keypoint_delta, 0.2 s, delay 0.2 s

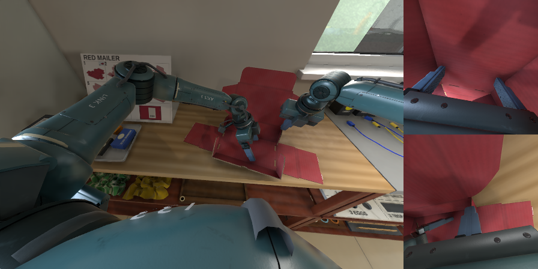R 326 355 390, 2 95 32, 94 10 -34, 0. L 213 429 346, 48 86 -19, 37 0 93, 104. Base. Head 21 46. Camera 447, 0 72 70, 100 0 0

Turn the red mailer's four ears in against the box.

R488517468508494515508494516 L501514497499500508496503500
